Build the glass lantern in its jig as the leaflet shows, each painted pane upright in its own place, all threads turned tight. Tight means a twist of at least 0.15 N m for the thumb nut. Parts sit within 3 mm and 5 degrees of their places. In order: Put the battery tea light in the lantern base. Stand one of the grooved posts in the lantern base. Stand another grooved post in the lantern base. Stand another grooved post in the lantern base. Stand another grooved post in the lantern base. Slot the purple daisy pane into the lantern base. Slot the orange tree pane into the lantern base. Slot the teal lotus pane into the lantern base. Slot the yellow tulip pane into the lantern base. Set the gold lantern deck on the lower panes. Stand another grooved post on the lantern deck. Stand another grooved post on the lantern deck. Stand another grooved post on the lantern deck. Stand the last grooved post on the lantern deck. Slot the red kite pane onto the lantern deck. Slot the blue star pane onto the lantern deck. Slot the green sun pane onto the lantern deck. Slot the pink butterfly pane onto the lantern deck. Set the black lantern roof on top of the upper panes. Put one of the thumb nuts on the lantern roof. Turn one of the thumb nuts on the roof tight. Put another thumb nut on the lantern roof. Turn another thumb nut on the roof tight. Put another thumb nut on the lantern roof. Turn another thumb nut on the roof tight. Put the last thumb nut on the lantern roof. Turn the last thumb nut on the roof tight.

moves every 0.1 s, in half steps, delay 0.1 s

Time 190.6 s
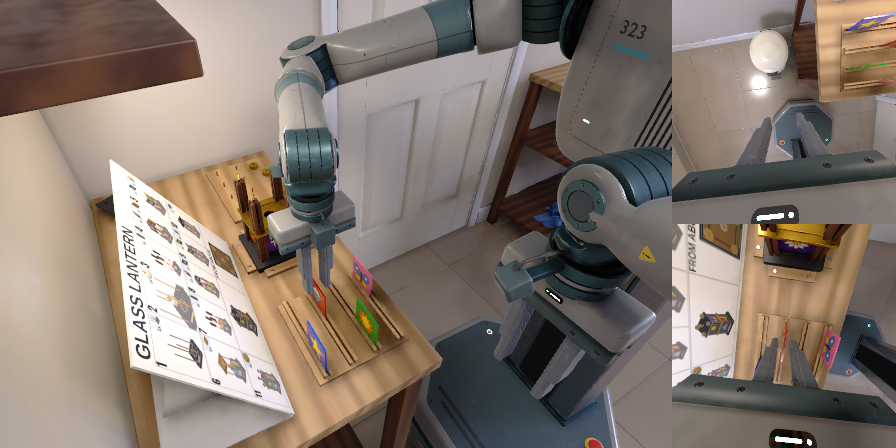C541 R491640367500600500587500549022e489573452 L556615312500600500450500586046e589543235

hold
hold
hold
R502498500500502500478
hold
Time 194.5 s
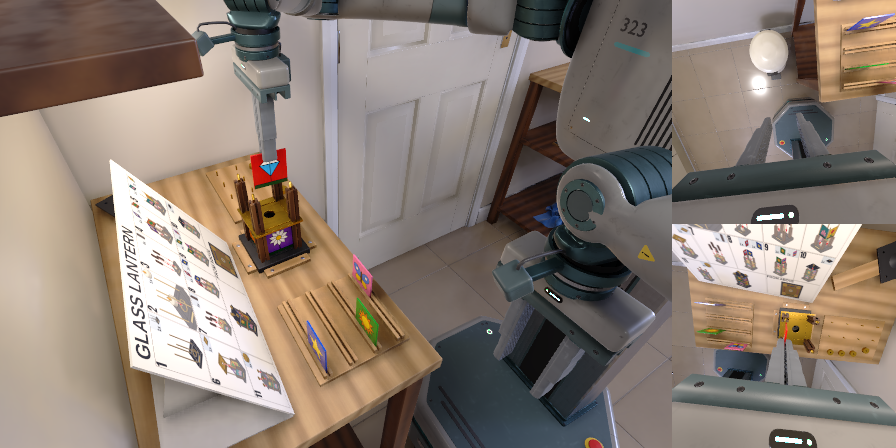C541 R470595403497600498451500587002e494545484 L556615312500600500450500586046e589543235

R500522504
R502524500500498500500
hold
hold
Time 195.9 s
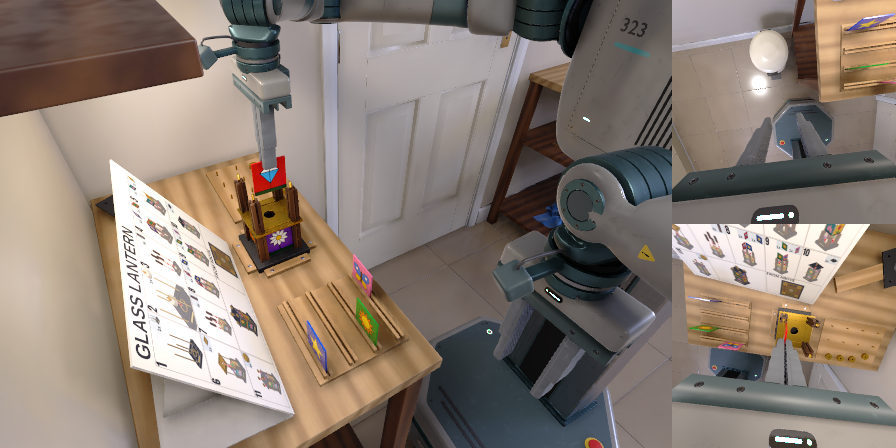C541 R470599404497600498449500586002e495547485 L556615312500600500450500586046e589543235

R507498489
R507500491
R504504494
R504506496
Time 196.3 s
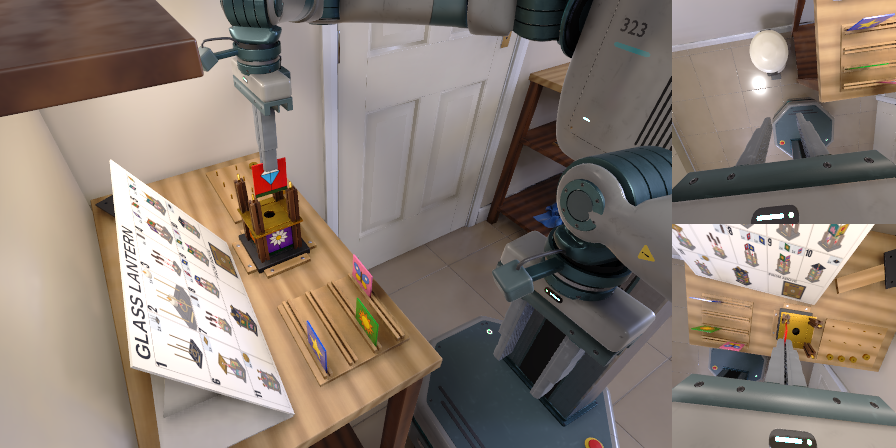C541 R470600402497600498449500586002e494548484 L556615312500600500450500586046e589543235

R502506498
R504504500
hold
R506500500500500498500
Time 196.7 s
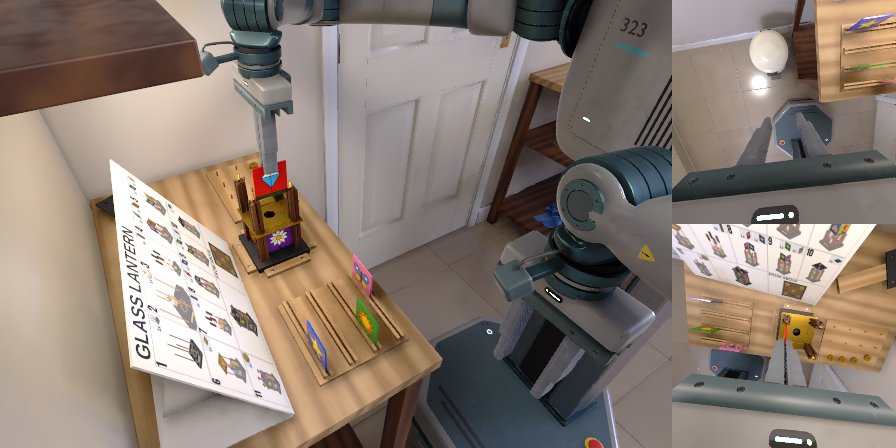C541 R470601402497600498449500586002e495548484 L556615312500600500450500586046e589543235

R506498500
R504502500
R502504500502500498500
R502506500
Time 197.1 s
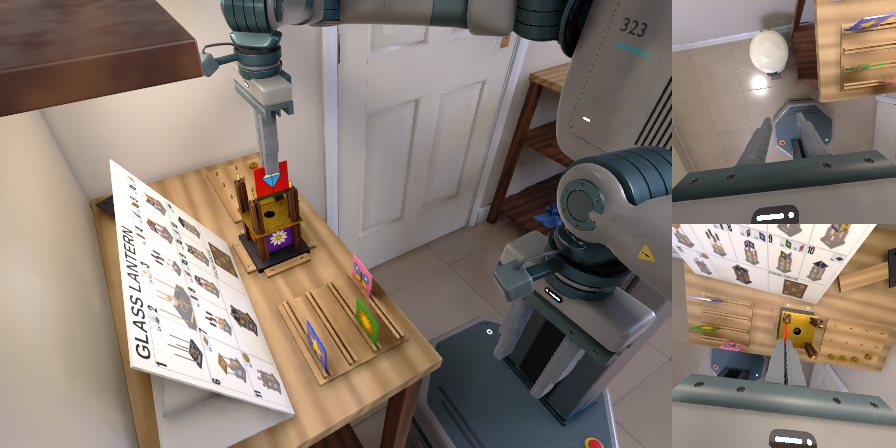C541 R471601402499600499449501586002e494548484 L556615312500600500450500586046e589543235

hold
hold
hold
R500512498
R500528498500500498500
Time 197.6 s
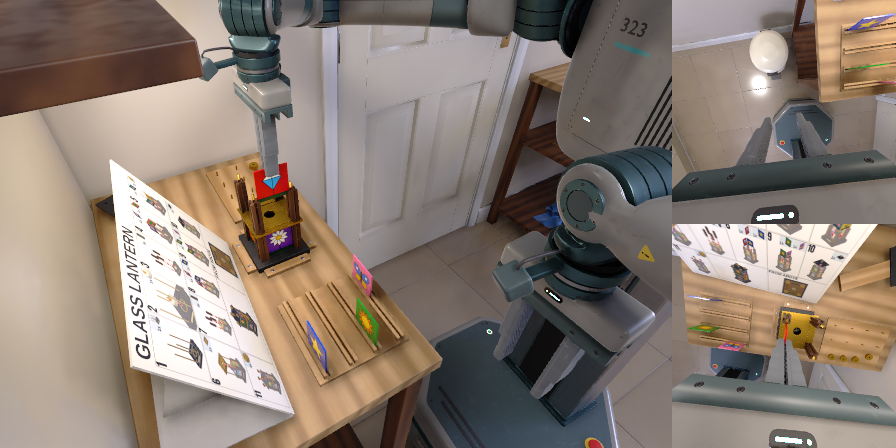C541 R470602402499600499449500586002e494549483 L556615312500600500450500586046e589543235

R500550498
R500564498
R502566500
R502556500
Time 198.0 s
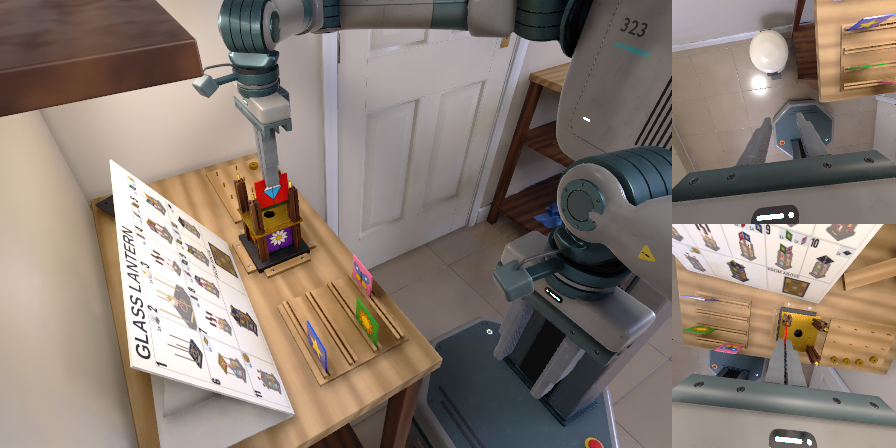C541 R470609402500600499449501586002e495552483 L556615312500600500450500586046e589543235

R502540500
R502528500
hold
hold
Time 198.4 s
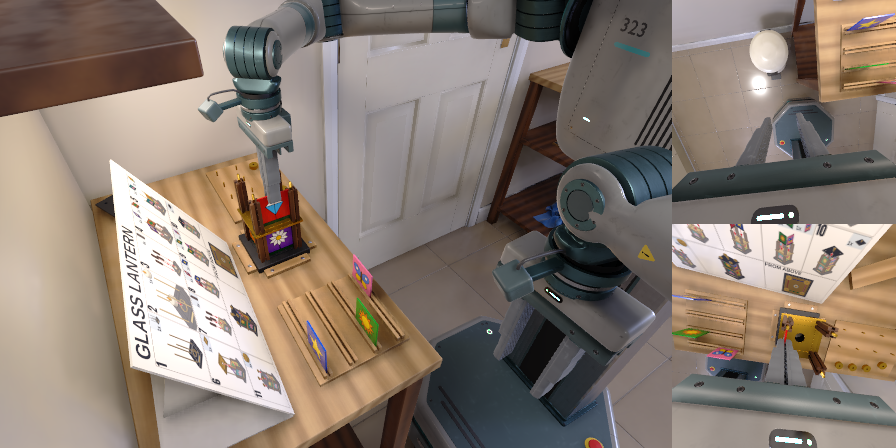C541 R470618402500600499449501586002e495556483 L556615312500600500450500586046e589543235

hold
R502502500502500500520
hold
hold
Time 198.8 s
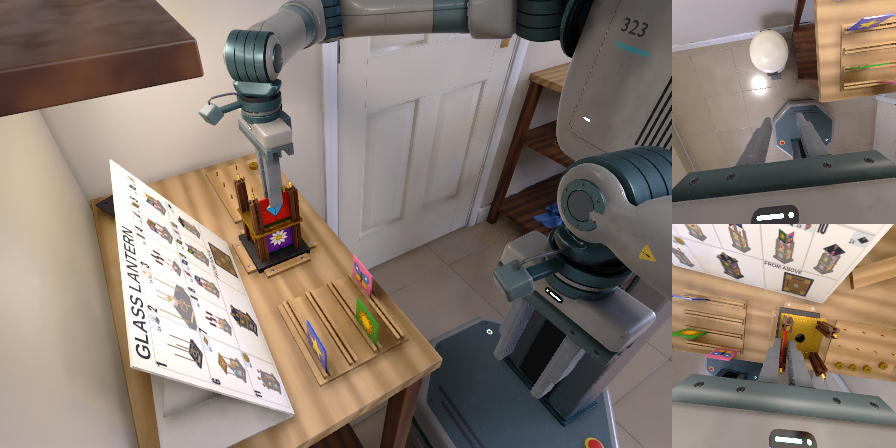C541 R470619402500600500449500586022e495556483 L556615312500600500450500586046e589543235

hold
hold
hold
R502472500e496484500
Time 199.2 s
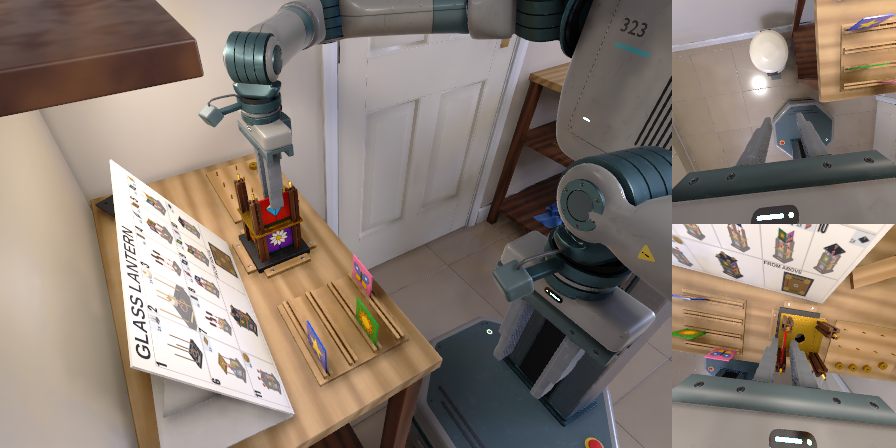C541 R470619402500600500449500586022e495556483 L556615312500600500450500586046e589543235

R504448496500502500500e492474495
R507428485500512500500
R514428471500522500500
R520448453500534500500
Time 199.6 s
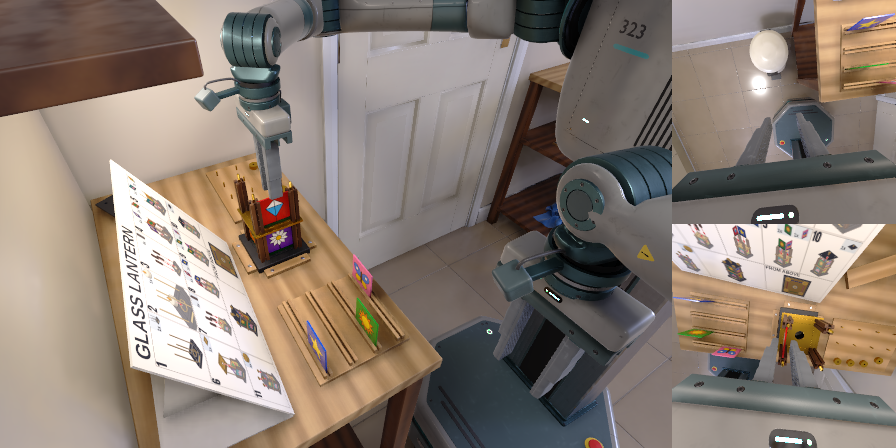C541 R471609400500600500454500589022e494552481 L556615312500600500450501586046e589543235

R523474442500542500500
R525494436500546500500
R526504434500548500500
R526510434500548500500
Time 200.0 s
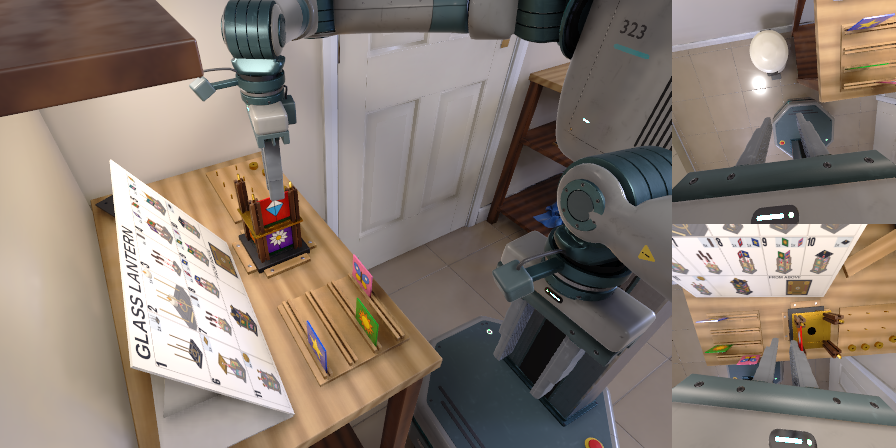C541 R474607390500600500478500598022e490552472 L556615312500600500450501586046e589543235

R528516434500550500500
R528520434500550500500
R528522434500550500500
R526522434498548500500e487516437
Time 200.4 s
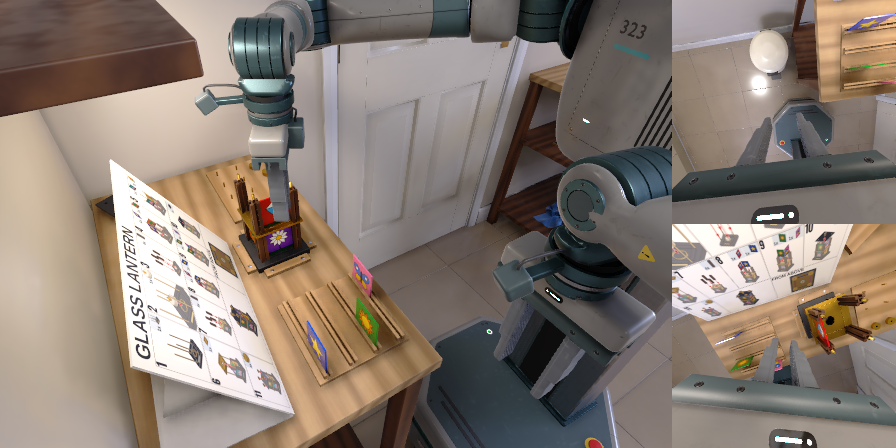C541 R478610379500600501507499600022e487555462 L556615312500600500450500586046e589543235

R526522434498548500500
R526522434498550500500
R528522434500550500500
R528522434500550500500
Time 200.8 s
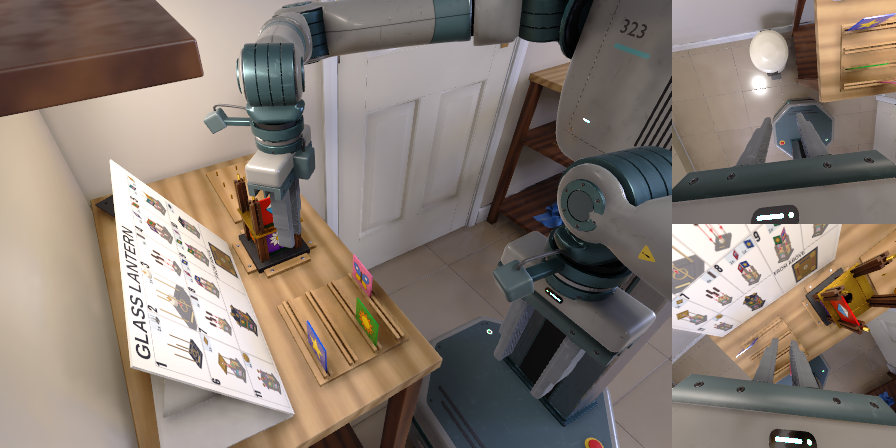C541 R482614368500600500535500594022e485558452 L556615312500600500450500586046e589543235

R526522434500548500500
R528522434500548500500
R526522434500548502500
R525522436500550502500
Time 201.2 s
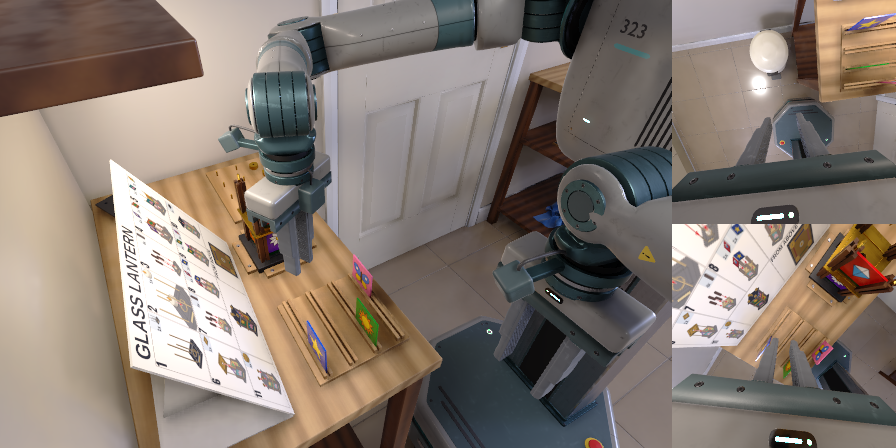C541 R486618356501600501560499580022e485562440 L556615312500600500450500586046e589543235

R525522436498550502500
R525522436498548500500
R525524438498546500500e507520438
R522534450500538500500
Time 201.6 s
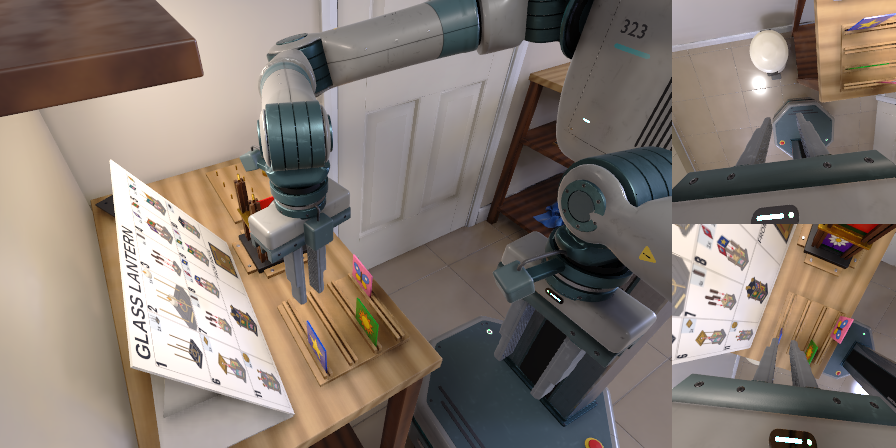C541 R490622346500600500580499560022e486566429 L556615312500600500450500586046e589543235

R517544463500528500500
R510552479500518500500
R505550490
R502536498
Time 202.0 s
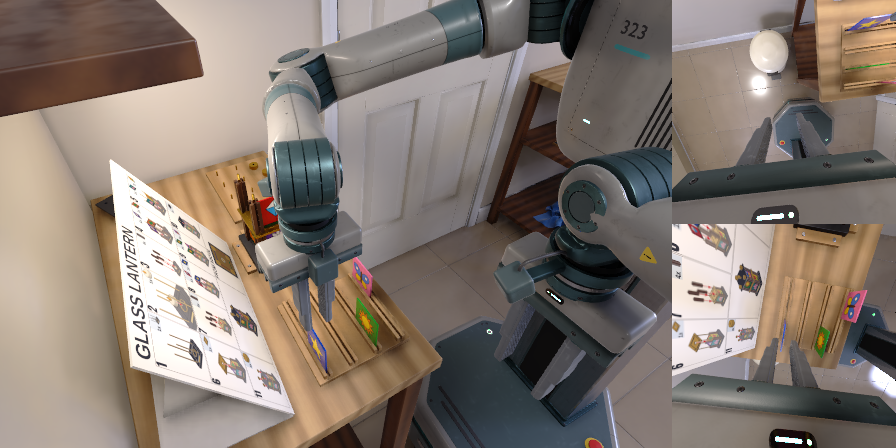C541 R492630340501600501587499549022e487571424 L557615312500600500450500586046e589543235

R502516500498500502500
hold
R502500502
hold
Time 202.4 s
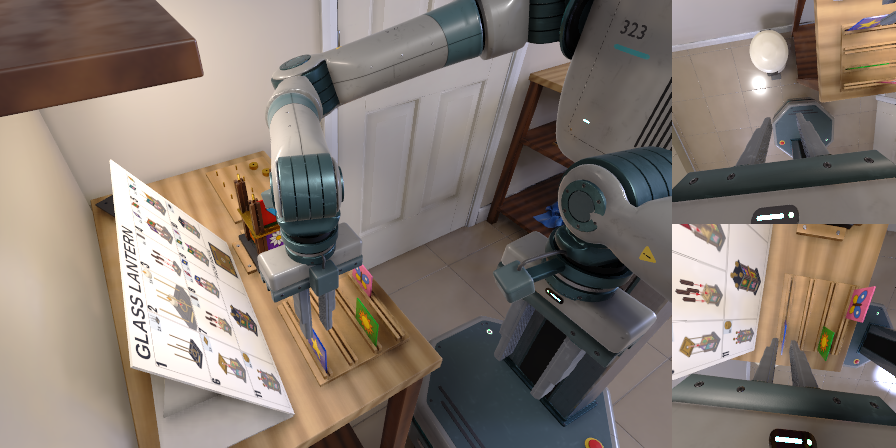C541 R492633340500600500587500549022e488572425 L557615312500600500450500586046e589543235

hold
hold
R502514502
R502532502
R502542502
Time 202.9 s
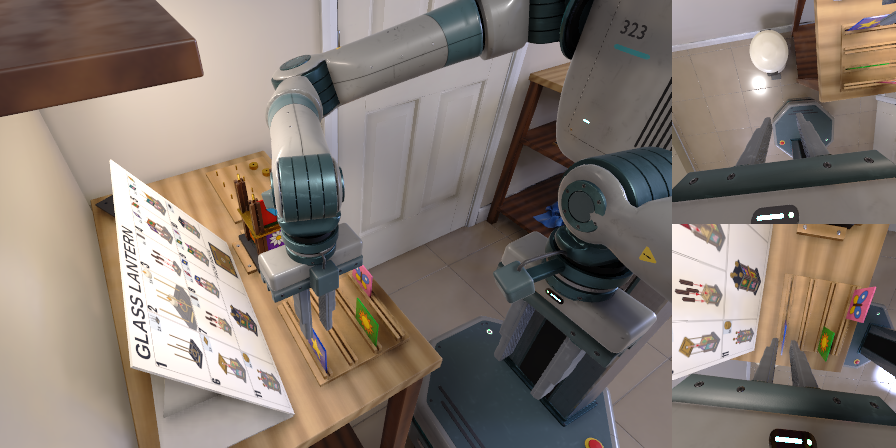C541 R492633340500600500587500549022e488572425 L556615312500600500450500586046e589543235

R500540500
R500528500
hold
hold
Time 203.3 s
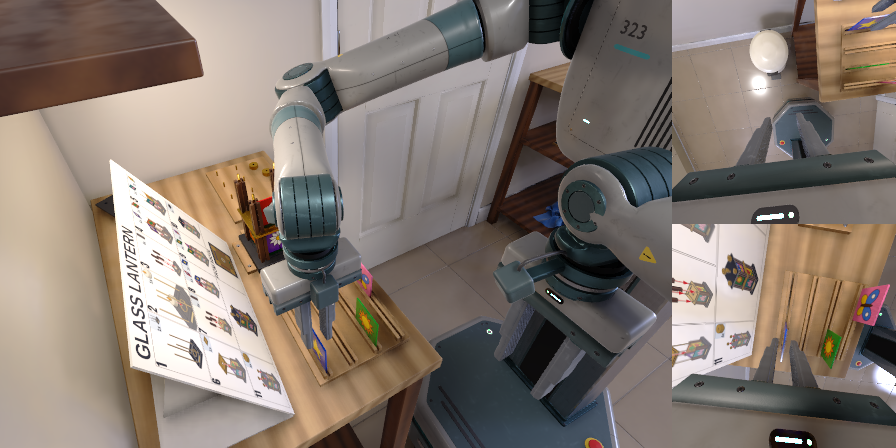C541 R492641340500600500587500549022e489576425 L556615312500600500450500586046e589543235

hold
R502498502500500500478
hold
hold
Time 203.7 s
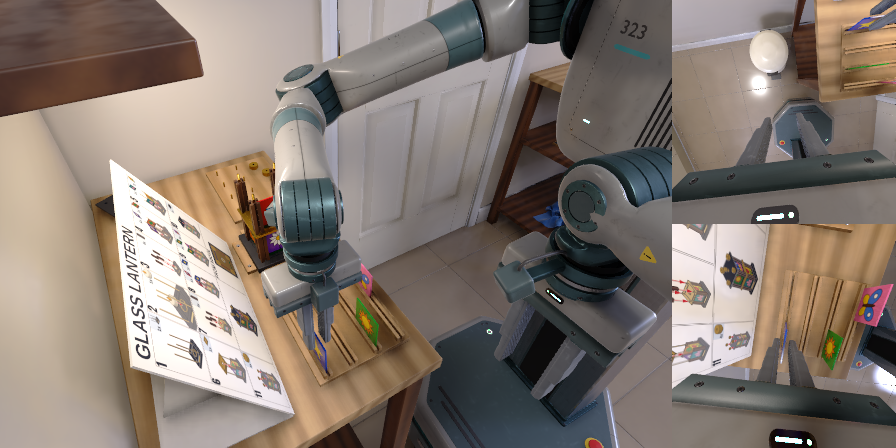C541 R492641340500600500587500549002e489576425 L557615312500600500450500586046e589543235

hold
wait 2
R502474502
R502448502
R502414502e484452495
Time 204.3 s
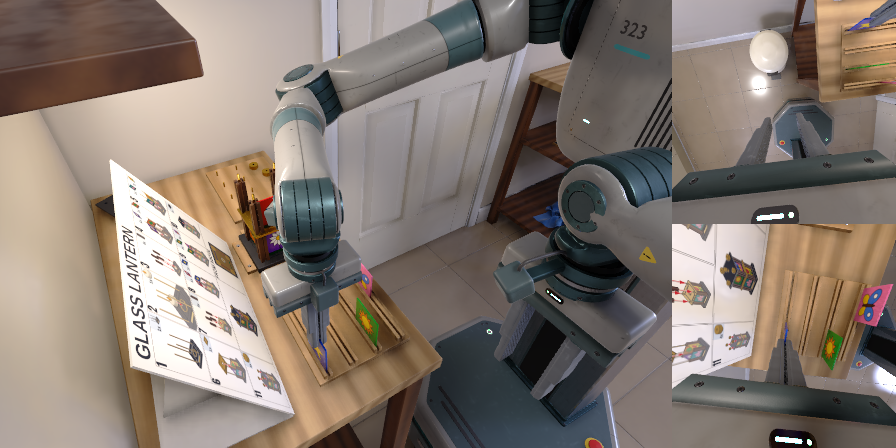C541 R492639340500600500587500549002e489575425 L556615312500600500450500586046e589543235

R499392508
R490382525
R478384548
R464400573
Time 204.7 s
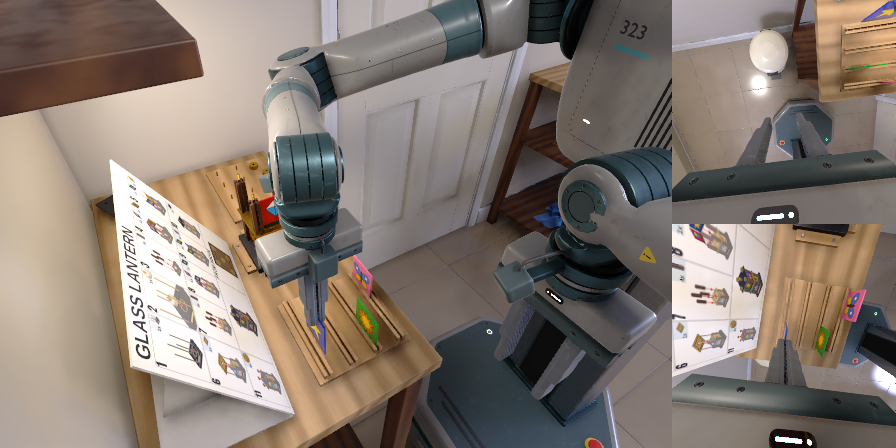C541 R491624341500600500587500549002e486567426 L557615312500600500450500586046e589543235

R454414593502500500500e487446581
R449426604e488426591
R447430608502498500500e494428600
R447432608502498500500e500438596
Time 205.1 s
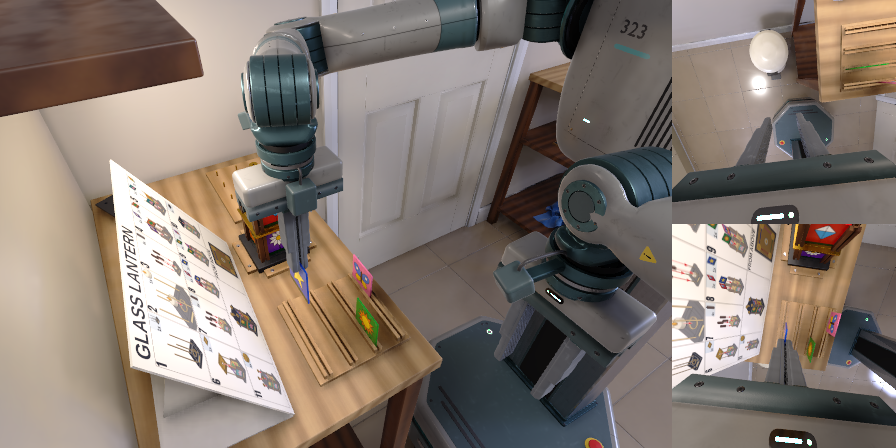C541 R484609355500600500587500549002e484557438 L556615312500600500450500586046e589543235

R447434608e506436597
R447438610e512434597
R447444612502500500500
R444458616502498500500
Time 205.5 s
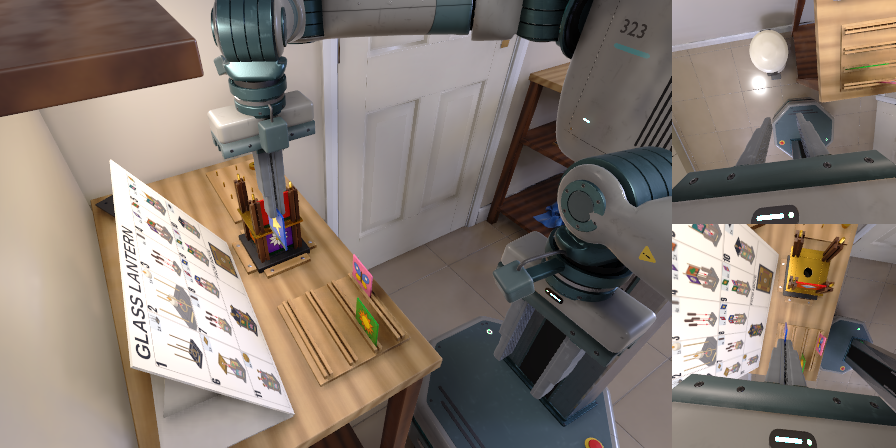C541 R475598373500600501587500550002e484546456 L556615312500600500450500586046e589543235

R442476618
R442490616504498502500
R445498610
R457504589
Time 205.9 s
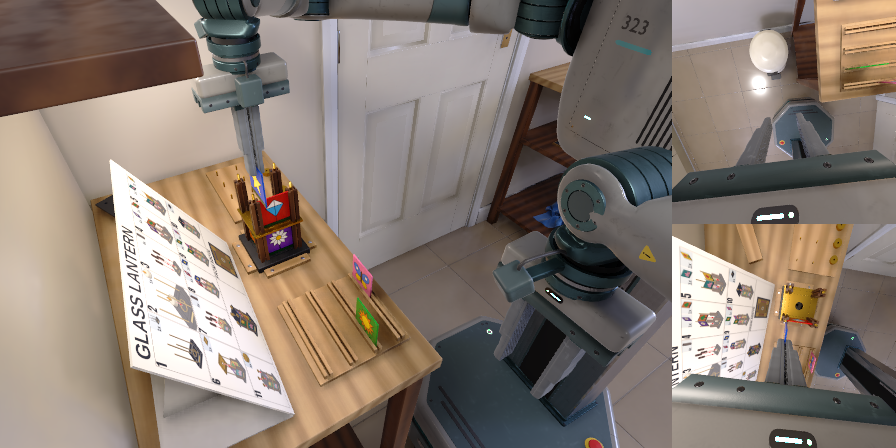C541 R464593395499600502586500551002e490542475 L556615312500600500450500586046e589543235

R468508566
R483516539
R495520518
R500524506
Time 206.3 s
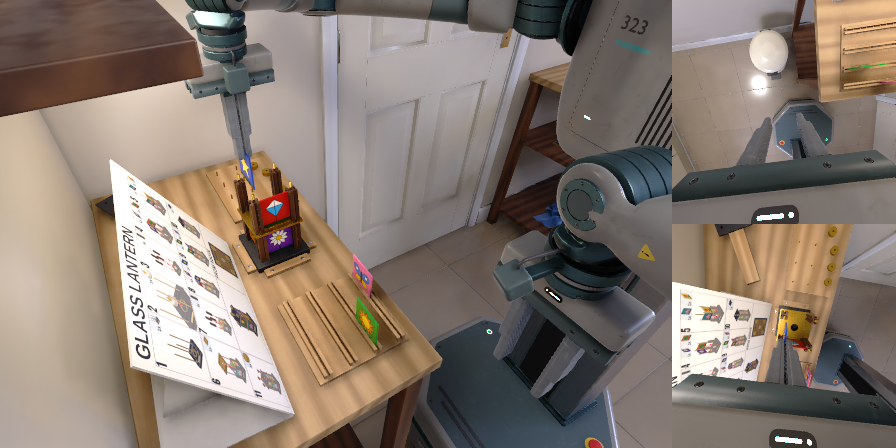C541 R458595406499600502586500551002e493543481 L556615312500600500450500586046e589543235

R502522500
R502516500
hold
hold
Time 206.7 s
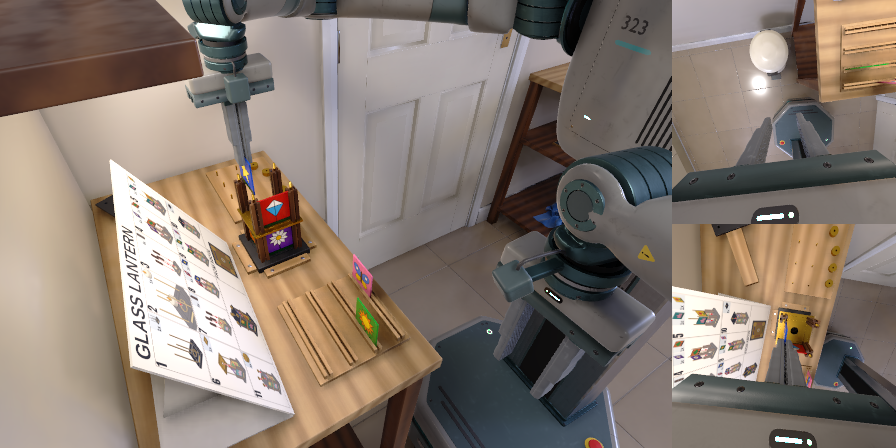C541 R458599406499600503586500551002e493545481 L556615312500600500450500586046e589543235

hold
hold
hold
R504496498
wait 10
R500498498
R496500496
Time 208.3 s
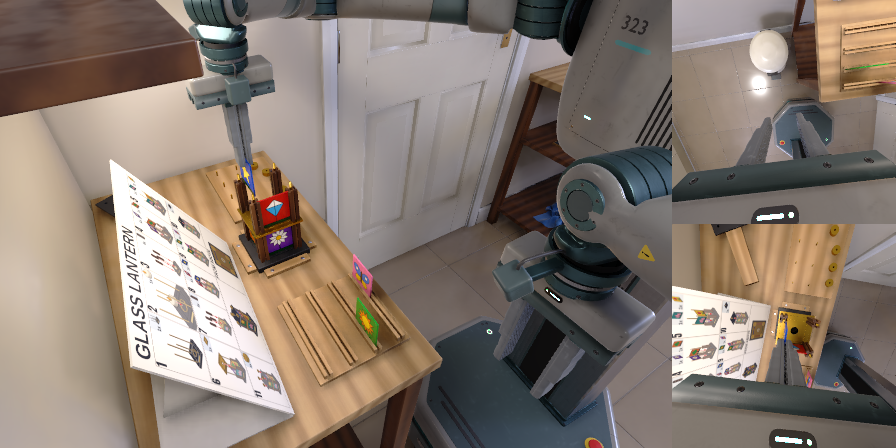C541 R458599406499600503586500551002e493545481 L556615312500600500450500586046e589543235

R495500494
R497502494
R498504496
R500506498
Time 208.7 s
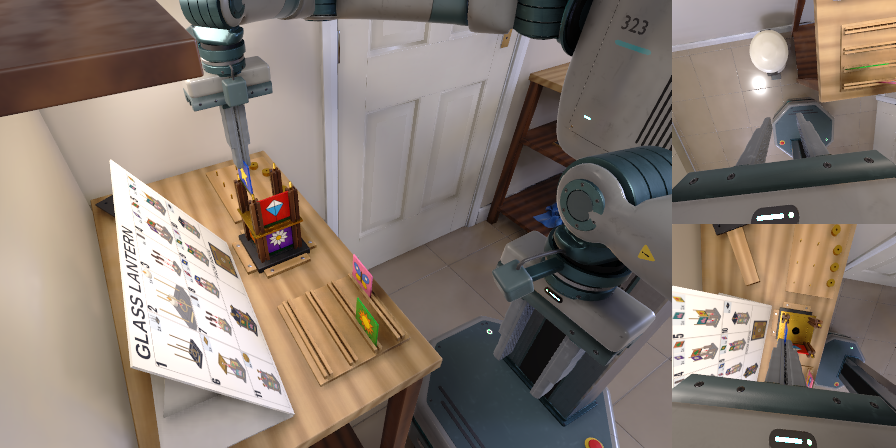C541 R457600405499600503586500551002e492545480 L556615312500600500450500586046e589543235

R502506500
hold
R504500498
hold
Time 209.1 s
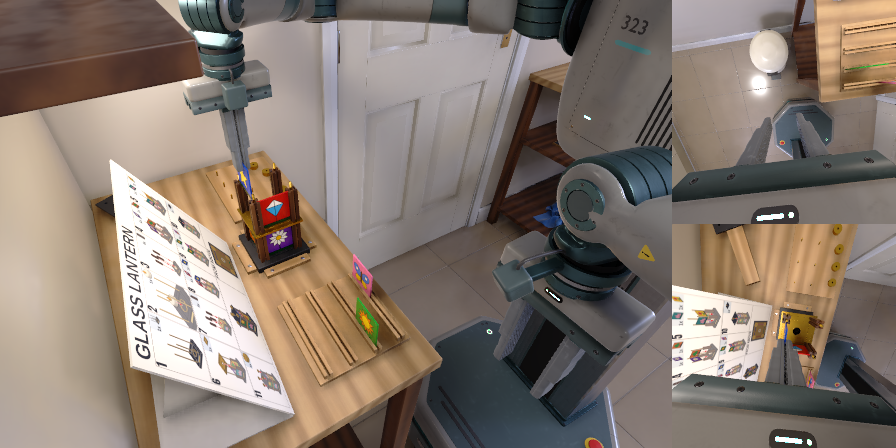C541 R457601405499600503586500551002e492545480 L556615312500600500450500586046e589543235

R504498496498500500500
R504502498
R502506500
R502506500498500500500
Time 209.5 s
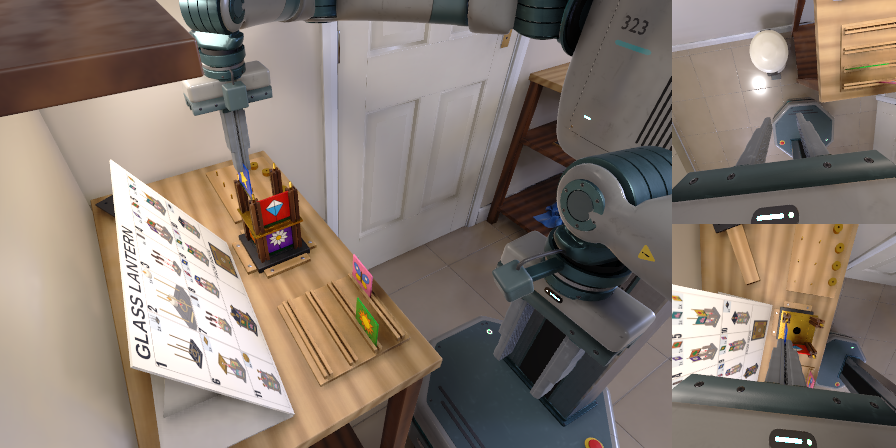C541 R457601405499600502586500551002e493546480 L556615312500600500450500586046e589543235

hold
hold
hold
R502512500498500500500
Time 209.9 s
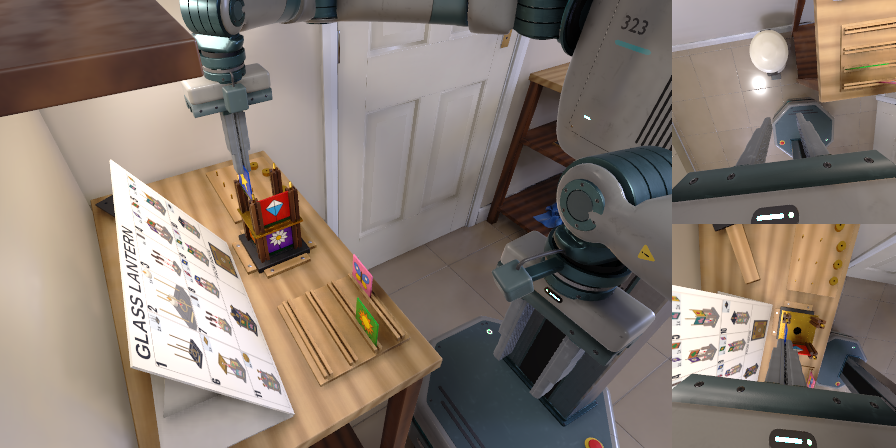C541 R457602405499600501586500551002e493546481 L556615312500600500450500586046e589543235

R502528502
R502550502498500498500
R502562502
R502564500
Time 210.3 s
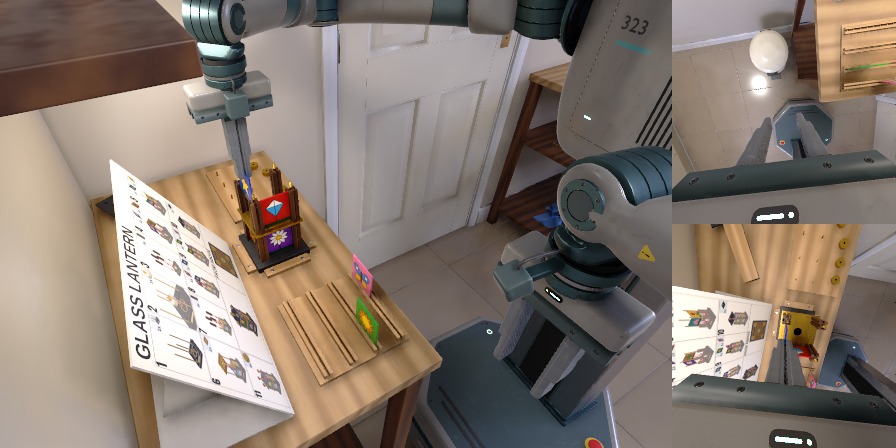C541 R457606405500600500586500551002e493548481 L556615312500600500450500586046e589543235

R502558500
R502542500
R502528500
R504514500
